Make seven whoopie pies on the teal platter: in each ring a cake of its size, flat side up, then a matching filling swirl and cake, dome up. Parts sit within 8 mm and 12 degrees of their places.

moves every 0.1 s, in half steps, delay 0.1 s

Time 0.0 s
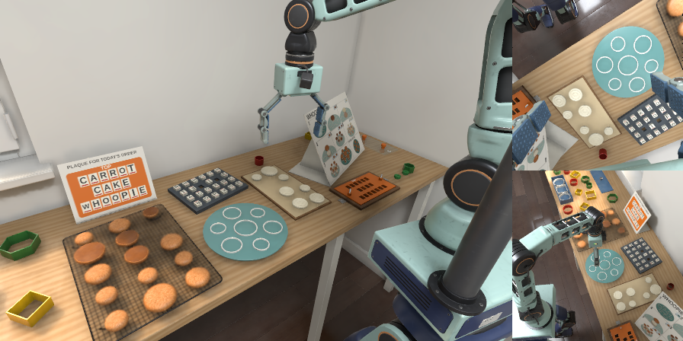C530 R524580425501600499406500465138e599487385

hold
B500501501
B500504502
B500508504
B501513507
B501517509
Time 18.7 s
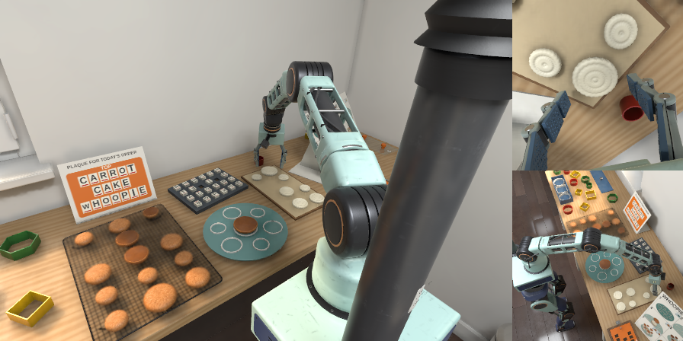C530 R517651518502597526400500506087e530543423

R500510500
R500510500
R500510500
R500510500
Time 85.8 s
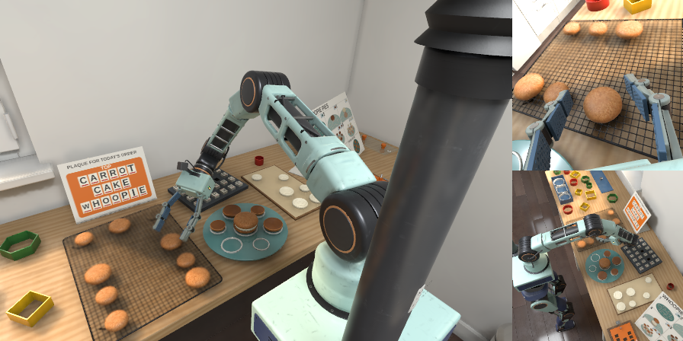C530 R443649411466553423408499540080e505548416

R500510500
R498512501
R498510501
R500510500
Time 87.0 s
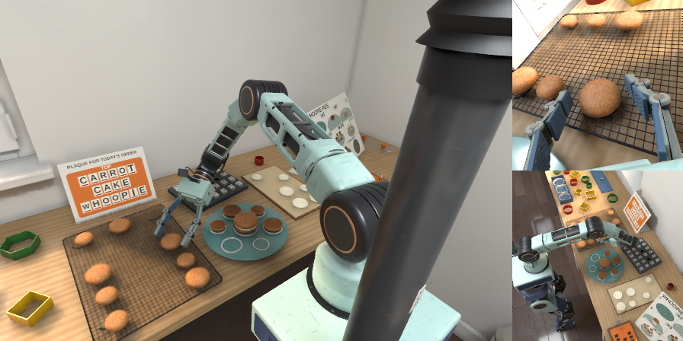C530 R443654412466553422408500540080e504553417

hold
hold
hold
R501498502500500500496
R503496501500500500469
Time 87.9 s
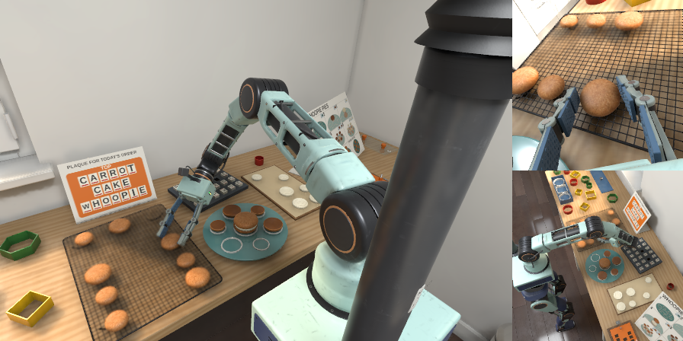C530 R444654412466553423409500540057e504552417

R500490500
R500480500503500497500
R499470498513500494500
R499464496522500491500
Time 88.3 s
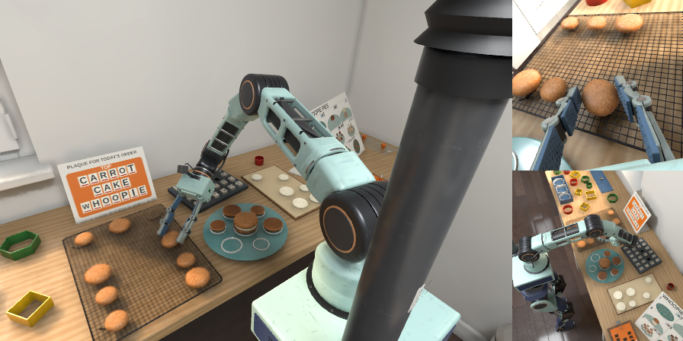C530 R444651412466555424409500541052e504550417

R498466494535498484495
R498474494544498479500
R496478495548500478500
R498478494548500478500
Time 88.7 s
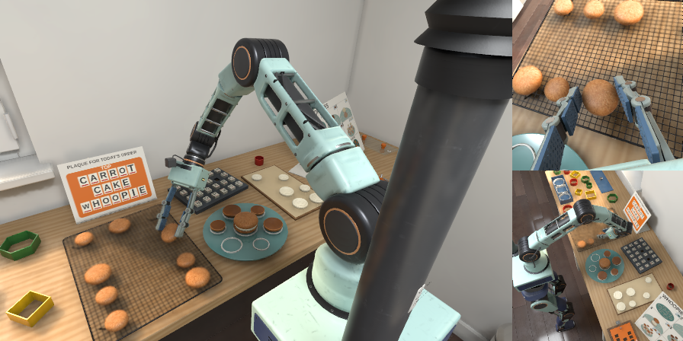C530 R443645411474577442408500540051e501530405

R499482496547500476500
R498486494548500478500
R498494494548500478500
R498498494549500477508
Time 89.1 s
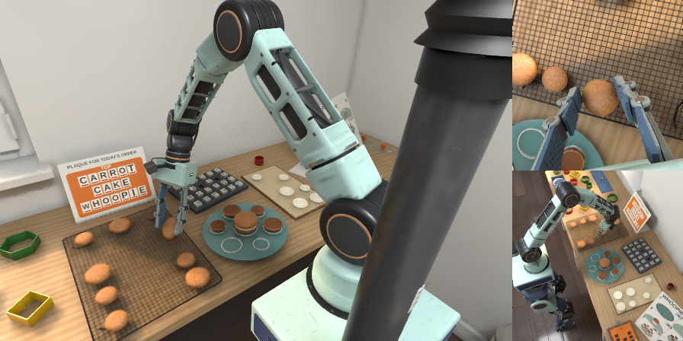C530 R443641410488596473408500540050e496513385

R496502495549500476500
R496506495549500476500
R499508496549500477500
R499508496549502477500
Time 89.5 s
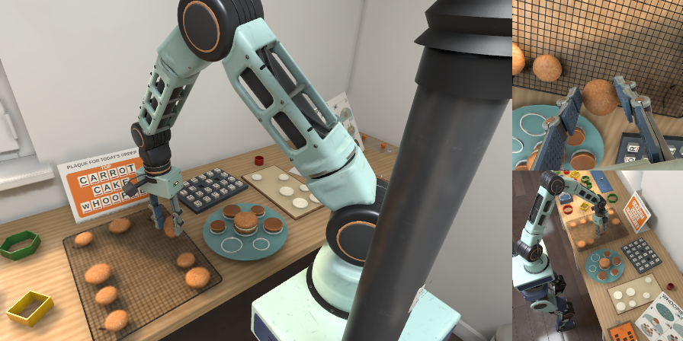C530 R443642409504599509408500540051e487509363

R499510496549502477500
R499512498549500476500
R501514497549500476500
R502516499549500477500
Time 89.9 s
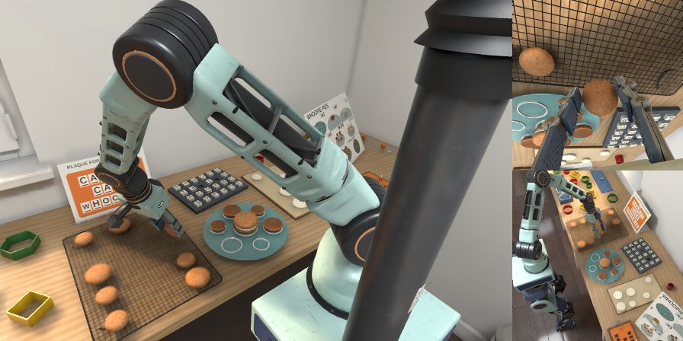C530 R442643409519588543408500540051e475516338

R501520502548500478500
R501522502544500479500
R501526502531500486500
R502528499518500492500
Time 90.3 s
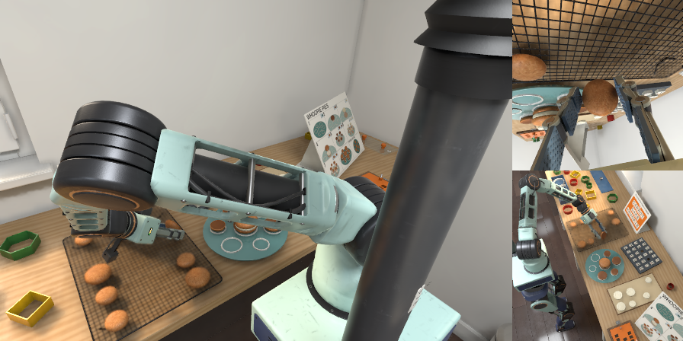C530 R442647409531566569408501540051e465538315

R503524501508500497500
R502520499
R499514498
R497510499498500501510
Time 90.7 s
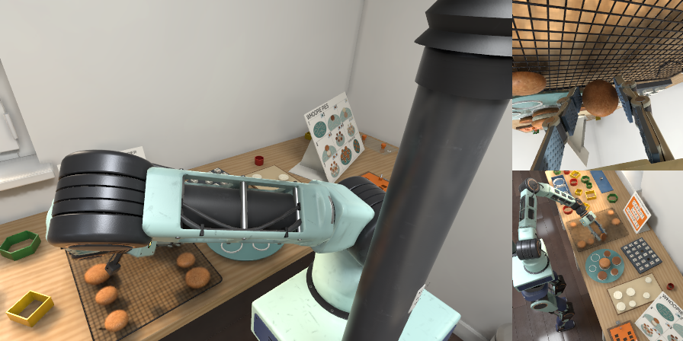C530 R443651409532561573409500540051e462548310

R498506501498500501508
hold
hold
R500500500500500500507
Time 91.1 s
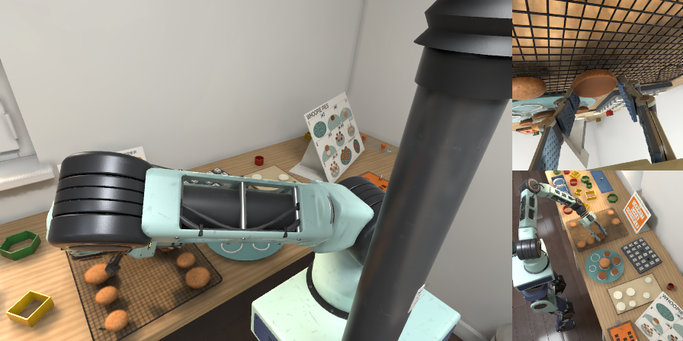C530 R442652409532561572409500540059e462548310

R500500500
hold
hold
R500500500500500500510
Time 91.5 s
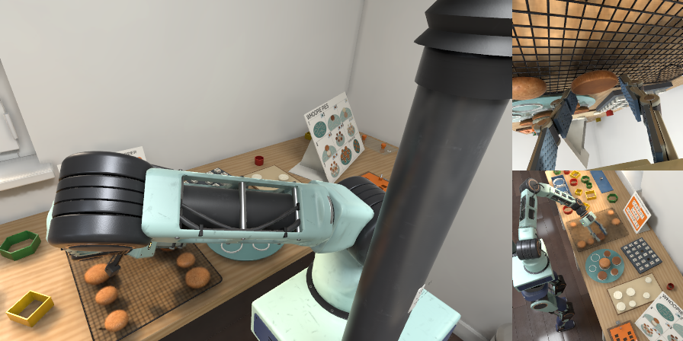C530 R442652409532561572409500540066e462548310

hold
hold
hold
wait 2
R500490500
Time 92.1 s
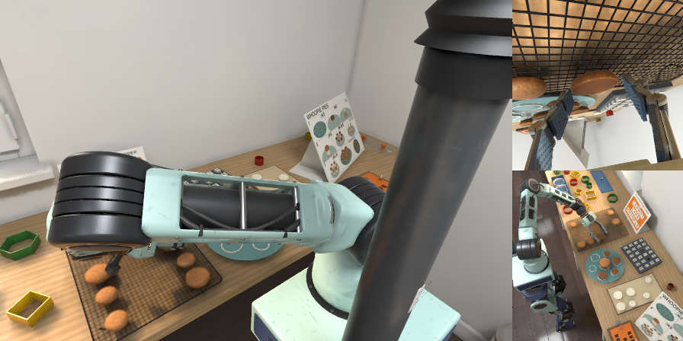C530 R442652409532561572409500540076e462548310

R500478500496498501500
R500472500487494504500
R501474502477490506500
R501484502465488507500
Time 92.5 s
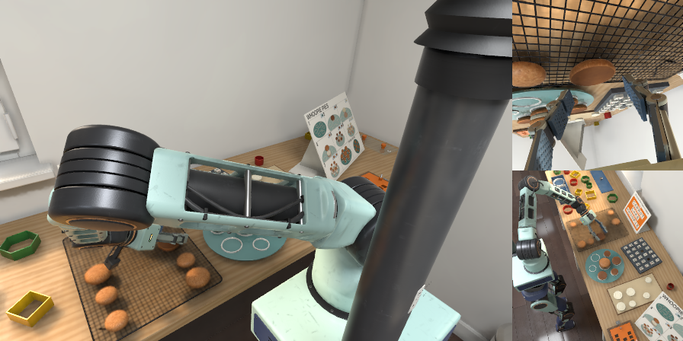C530 R442648409529566569407501537076e464542312

R501494502455484511503
R501500504452482514500
R501500502452482514504
R499498503451484512500
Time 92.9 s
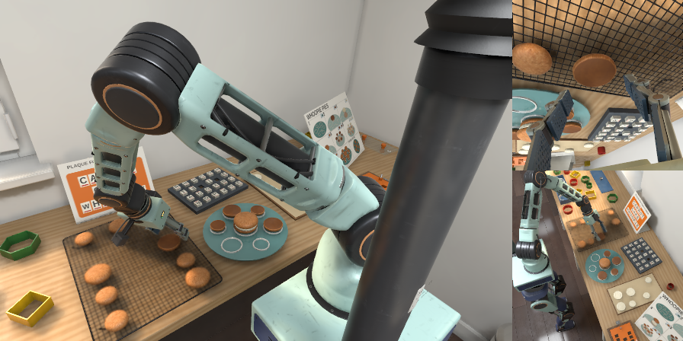C530 R443647409516587546403504525080e471522331

R499498503451482512500
R501498502454482513500
R501498502456484512500
R499498503465488509500
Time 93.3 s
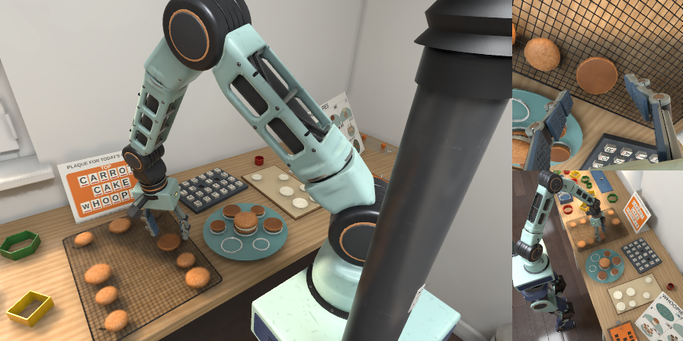C530 R443647409504599515401502511080e483511359

R498500501477492506500
R499502498488496502500
hold
hold
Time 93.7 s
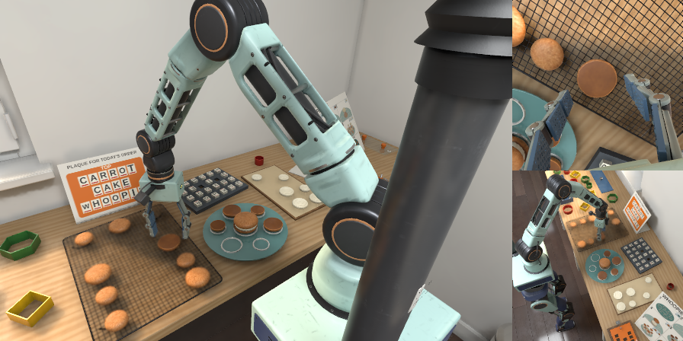C530 R443647409501600501400500506080e489511372

R500500500
hold
R498504494
R497510491
R498520488
R498526488
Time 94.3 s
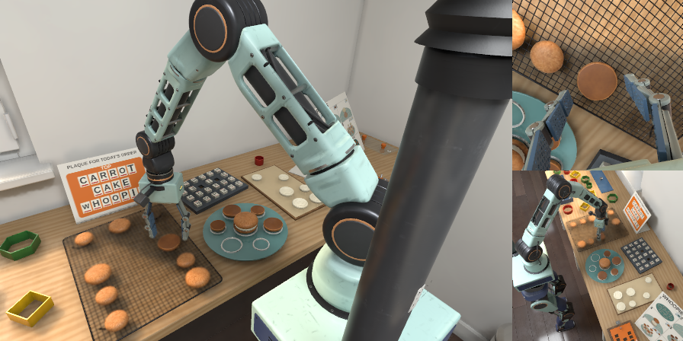C530 R442649408500600501400500506080e488512372

R497522492
R499514498
hold
hold
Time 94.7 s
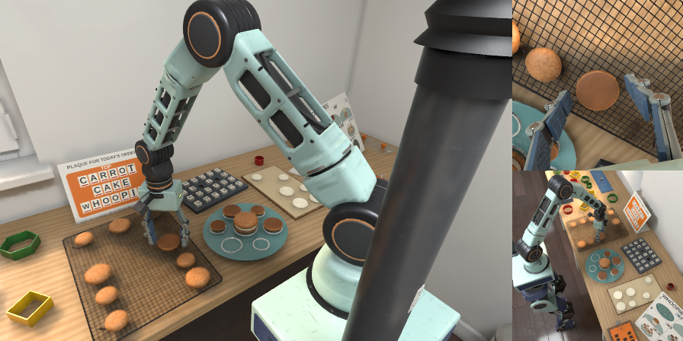C530 R442652407501600501400501506080e486513373

R500500500498500501472
hold
R500500500
hold
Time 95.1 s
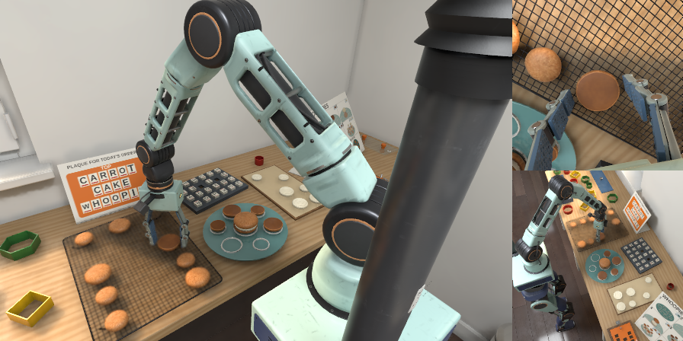C530 R442653407500600500400500506071e487514374

hold
hold
hold
hold
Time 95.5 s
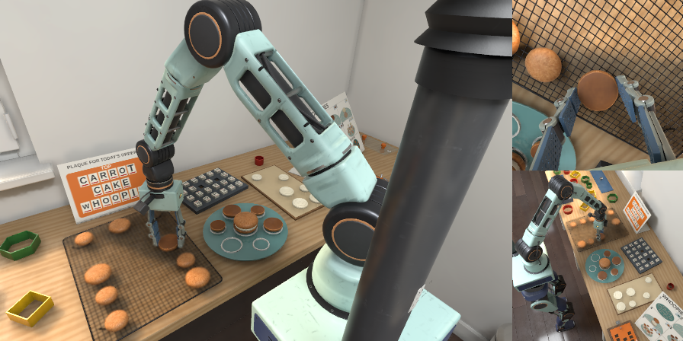C530 R442653407500600500400500506056e487514373

hold
R500500500500500500496
hold
hold
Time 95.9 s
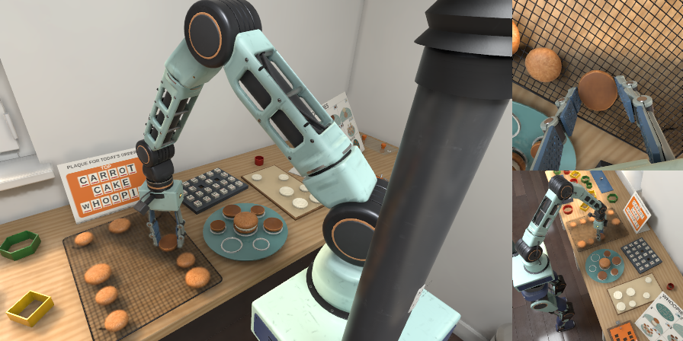C530 R442653407500600500400500506054e487513373

hold
hold
R500490500
R502476499
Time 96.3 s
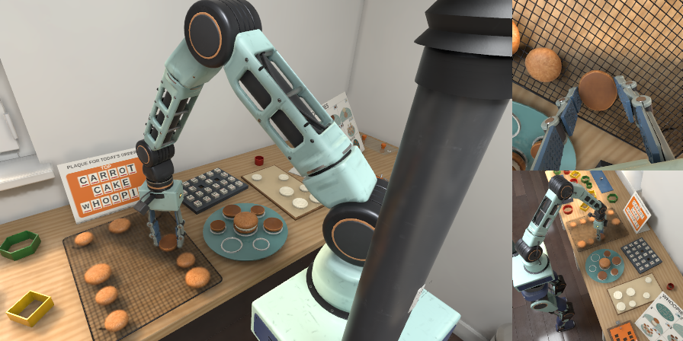C530 R442652407500600500400500506052e487513373

R511456501500498500500
R523444501500496500500
R549446503502490499500
R571456504502484499500
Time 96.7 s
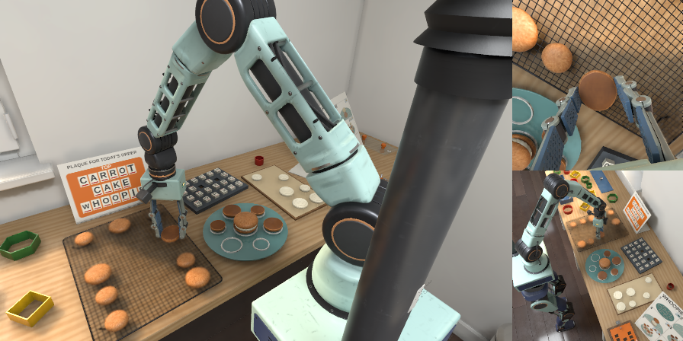C530 R445643407500600500400500504052e492508371

R586468505500480500500
R592478505499480498500
R594492505499480498500
R592502505499478498500
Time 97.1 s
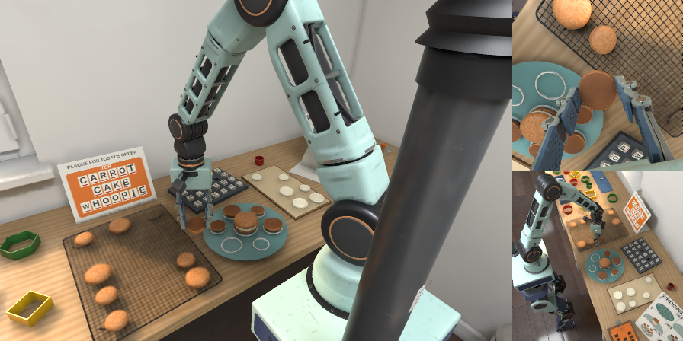C530 R464636408500600501401500489052e505499369

R592510505499478498500
R582512505499482498500
R562512503499486498500
R541508503499492498500
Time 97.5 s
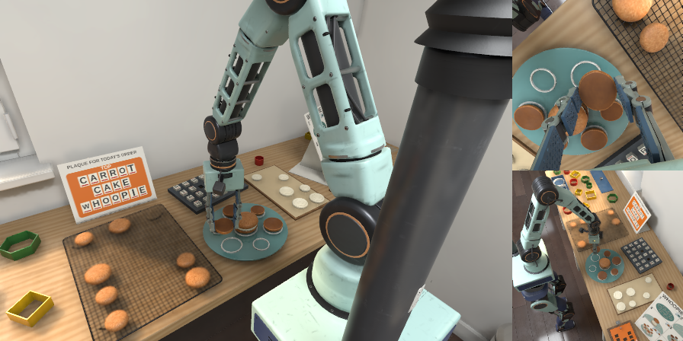C530 R483638409499600500403500474052e515495370

R520504502499496498500
hold
R500500500
hold
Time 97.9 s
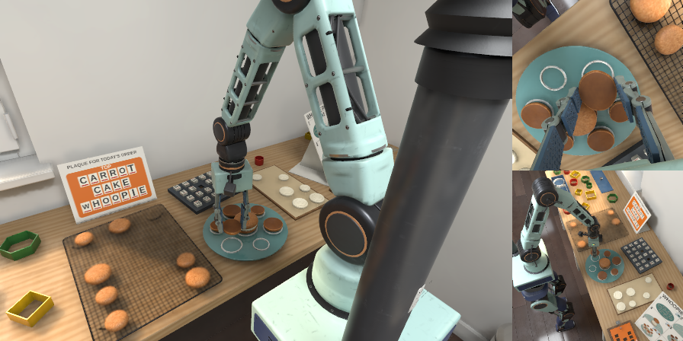C530 R486639410500600500404500472052e517495371

R500502500
R499510498
R499520498
R500540500
R500554500
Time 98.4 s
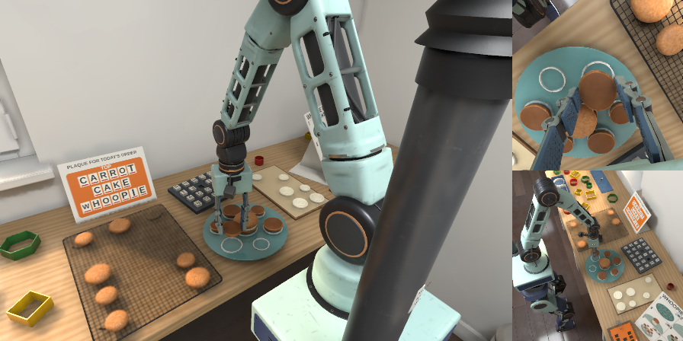C530 R486641409500600500404500472052e516496373

R500554500
R500546500
R500528500
R500514500
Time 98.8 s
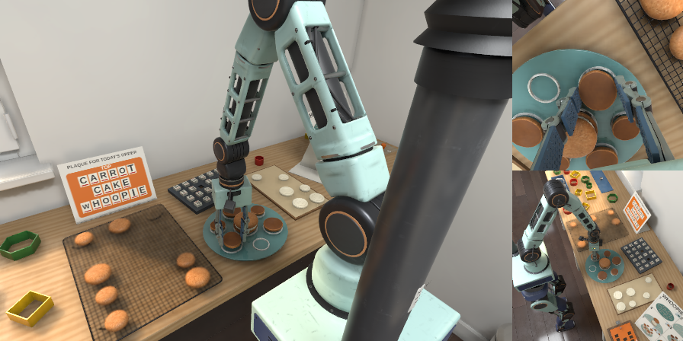C530 R486652409500600500404500472052e510502380

hold
hold
R500502500500500500518
hold
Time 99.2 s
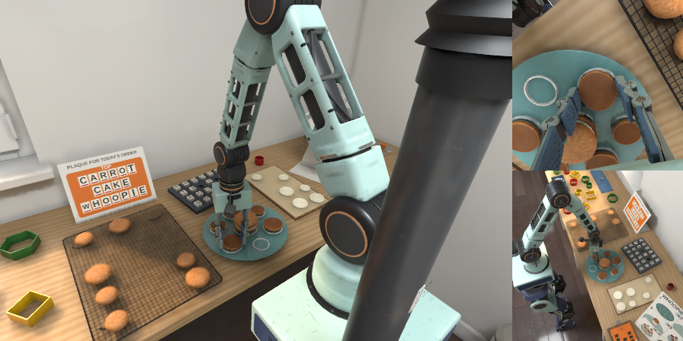C530 R486654409500600500404500472052e509503381

hold
hold
hold
hold
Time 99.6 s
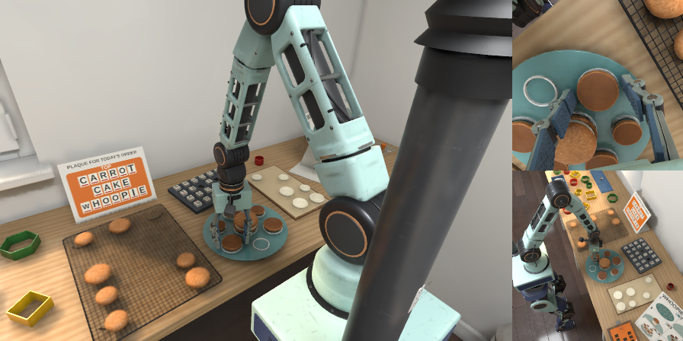C530 R486654409500600500404500472070e509503381

R500492500
R500480500
R497462499
R495442497500502500500
R479436499494508500500
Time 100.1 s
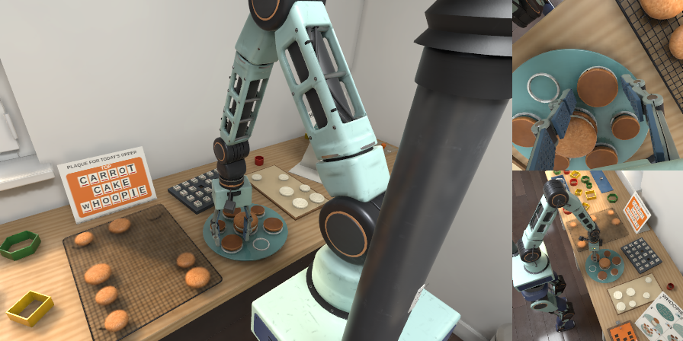C530 R486650409500600500404500472070e511500378

R454448500486516496500
R425464504478526497500
R404478502472532497500
R395484501470534497500
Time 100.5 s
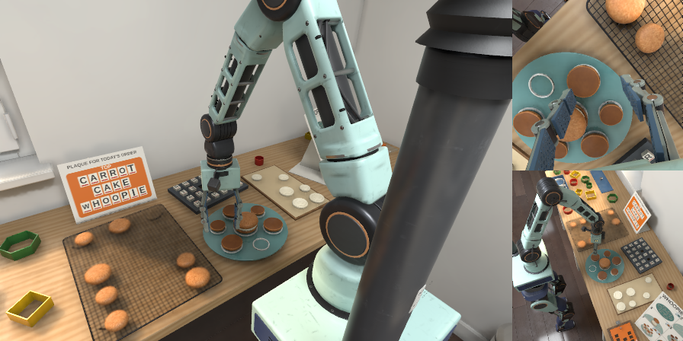C530 R477638409501600491401500483070e512498375

R391488500468536500500
R393490501470536504497
R394492503470536506500
R394494503469538508500
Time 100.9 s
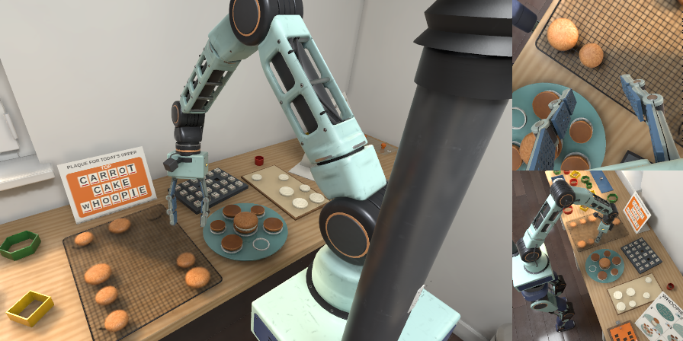C530 R454635409498595469400501509069e502509384

R394498503470538512500
R392500504471538514500
R390504505471538516500
R394510503474536517500
